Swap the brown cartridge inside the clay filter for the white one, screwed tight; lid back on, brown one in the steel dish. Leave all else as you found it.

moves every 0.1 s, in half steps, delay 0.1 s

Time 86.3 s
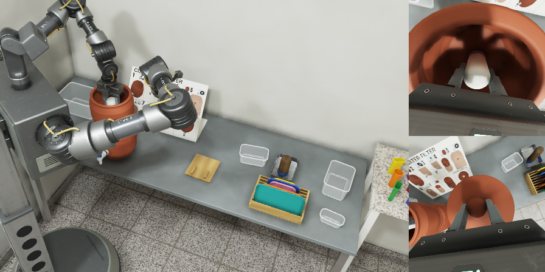C543 R483776586526585546587500451042e490709500 L409814624500600500593500462048e374705656

L498498499500496500500
L500498500500490500500
L500498500500476500500
L500500500500460500500
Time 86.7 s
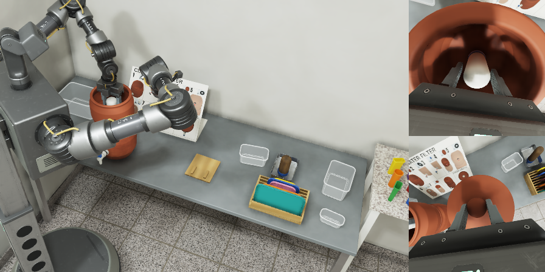C543 R483776586526585546587500451042e490709500 L409814624500600500596500471062e373706657

L498500499500436500500e499498502
L498500499500416500500
L498498499500400500500
L499500502500394500500
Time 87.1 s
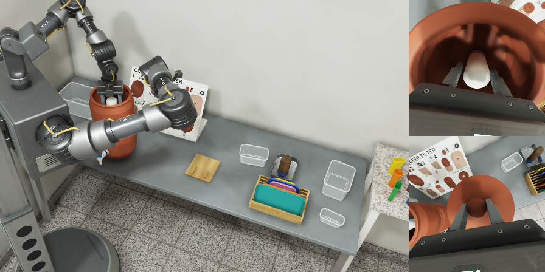C543 R483776586526585546587500451042e490709500 L409814624500600500599500517062e373706657

L499500502500392500500e498508506
L500500500500390500500
L498498499500388500500
L498498499500390500500
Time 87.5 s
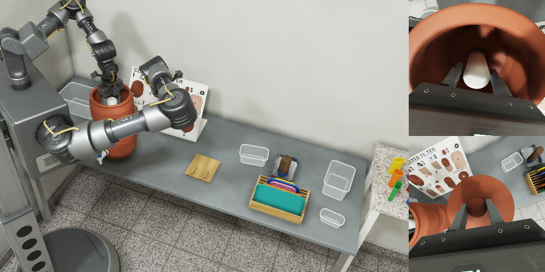C543 R483776586526585546587500451042e490709500 L409814624500600500549500587062e372709659

L498500499500390500500e500506503
L500500500500388500500
L500500500502388501500
L498500499502390501500
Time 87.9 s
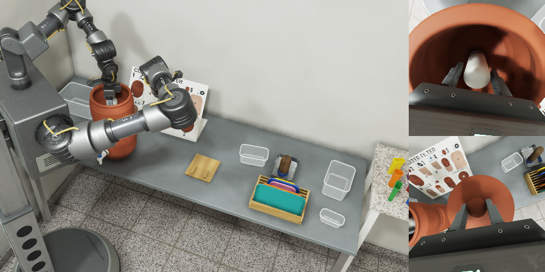C543 R483776586526585546587500451042e490709500 L409814624500600500482500598062e372710660

L498500499500390500500e499504502
L499498502501390498500
L499498502500390500500
L498500499500388500500
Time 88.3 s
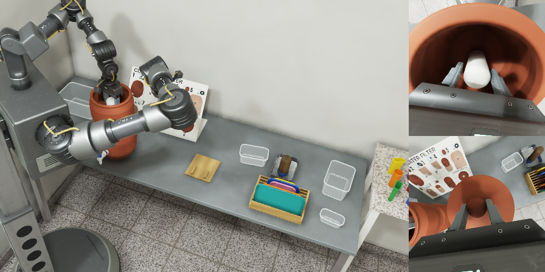C543 R483776586526585546587500451042e490709500 L409814624500600500412500548062e372712661

L498500499500390500500
L498500499500390500500e500506503
L498500499500390500500
L500498500500390500500
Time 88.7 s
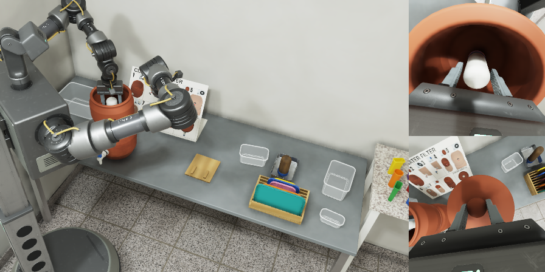C543 R484776586526585546587500451042e490709500 L409814624500600500402500481062e372714662

L500498500500390500500
L500500500500392500500e499504502
L498500499500406500500
L498500499500426500500
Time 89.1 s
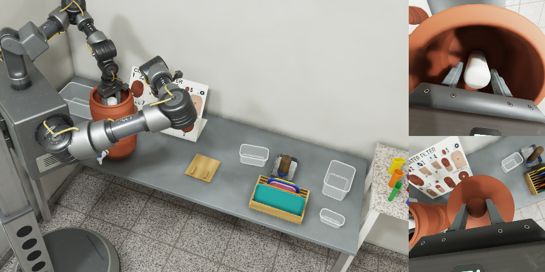C543 R483776586526585546587500451042e490709500 L410814624500600500443500418062e371716663

L498498499500456500500
hold
hold
hold
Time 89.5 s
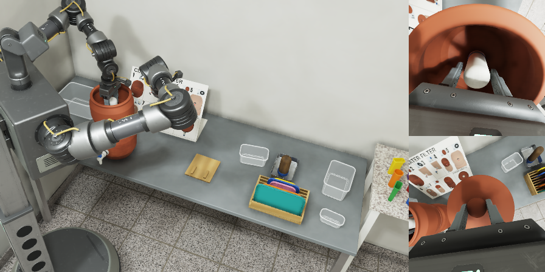C543 R483776586526585546587500451042e490709500 L409814624500600500467500406062e371717663

L498502499500502500460
L498502499500502500460
L498502499500504500460
L498500499500510500490
L498500499500524500490
